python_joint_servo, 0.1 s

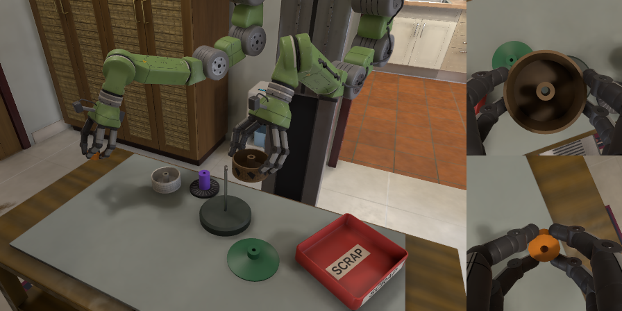R joints 24 -4 64 45 153 91 -120, 605 -434 983, 43 -20 -88, -36 -93 4, 9, tips 19 -12 145, 18 13 146, -18 14 145, -18 -14 145. L joints -19 -19 75 64 145 111 -127, 563 28 1067, 45 -17 -87, -35 -94 0, 76, tips 19 47 147, 18 -44 147, -18 -45 146, -18 46 146. Torso joints 796. Base. Camera 1142 232 1467, -77 -34 -54, -41 91 2
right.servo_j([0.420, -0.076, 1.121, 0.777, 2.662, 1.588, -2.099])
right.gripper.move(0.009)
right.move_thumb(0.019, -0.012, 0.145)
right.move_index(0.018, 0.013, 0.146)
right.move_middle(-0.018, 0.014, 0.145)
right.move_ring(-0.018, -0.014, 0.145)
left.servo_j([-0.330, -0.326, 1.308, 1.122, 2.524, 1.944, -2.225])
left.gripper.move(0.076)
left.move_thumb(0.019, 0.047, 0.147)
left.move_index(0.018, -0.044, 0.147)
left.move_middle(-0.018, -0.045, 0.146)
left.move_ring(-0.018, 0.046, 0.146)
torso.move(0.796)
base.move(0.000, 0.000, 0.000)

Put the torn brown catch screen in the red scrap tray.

right.servo_j([0.420, -0.074, 1.120, 0.776, 2.662, 1.587, -2.099])
right.gripper.move(0.000)
right.move_thumb(0.018, -0.004, 0.142)
right.move_index(0.018, 0.001, 0.141)
right.move_middle(-0.018, 0.000, 0.140)
right.move_ring(-0.018, 0.000, 0.139)
left.servo_j([-0.228, -0.388, 1.293, 1.178, 2.536, 1.916, -2.208])
left.gripper.move(0.061)
left.move_thumb(0.019, 0.039, 0.147)
left.move_index(0.018, -0.028, 0.145)
left.move_middle(-0.018, -0.028, 0.145)
left.move_ring(-0.018, 0.026, 0.145)
